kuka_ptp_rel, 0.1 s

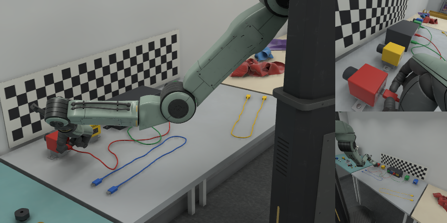R joints -66 38 56 -43 -97 128, 495 517 38, 35 21 -91, 52 -85 0, 5, tips 23 38 129, 24 69 131, 8 55 75, -14 52 67. Torso joints 621. Base. Camera -907 787 744, 84 -38 -39, -43 -90 -3

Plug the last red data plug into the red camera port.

GRIP(0.0)
SET_thumb({thumb_x 0.6, thumb_y 1.6, thumb_z -0.9})
SET_index({index_x 1.0, index_y -2.0, index_z -1.0})
